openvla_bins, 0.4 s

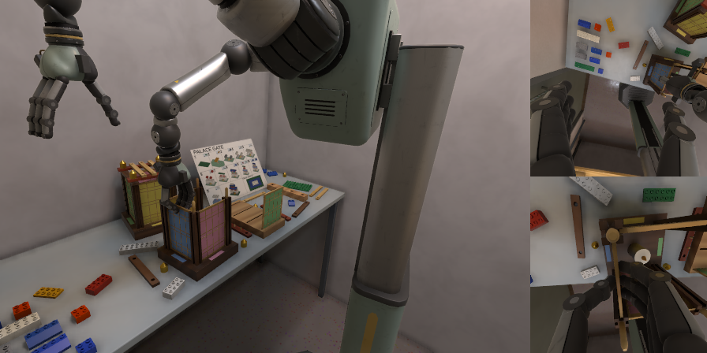R -268 95 844, 2 91 40, 58 -34 74, 0, tips 0 -11 145, 23 7 146, 0 7 146, -23 7 146. L -384 -111 567, -5 94 35, 46 -29 84, 126, tips 0 76 145, 23 -74 147, 0 -74 147, -23 -74 147. Base. Camera 604, 4 -94 -34

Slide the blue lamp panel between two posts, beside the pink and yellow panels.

128 128 128 128 128 128 4 128 118 132 128 134 130 128 133 130 128 134 130 128 128 128 128 128 128 255 128 128 128 128 128 128 128 128 128 128 128 128 128 128 128
